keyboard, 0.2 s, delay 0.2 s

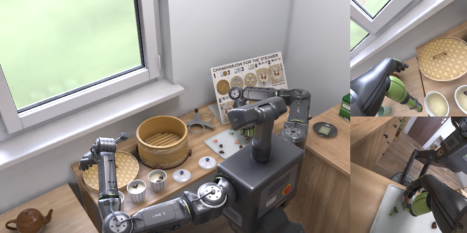R 295 1229 1458, 0 100 0, 39 0 -92, 17, tips 15 30 125, 23 62 126, 6 62 126, -10 40 65, -22 39 58. L -357 1072 1089, 0 100 0, 76 0 -66, 96, tips 15 12 123, 21 -106 124, 4 -106 125, -13 -107 122, -28 -104 102. Base. Camera 1263, -3 60 80, 100 5 0

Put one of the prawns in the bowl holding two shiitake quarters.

R> a40 r17 s24 e5 j1 x15
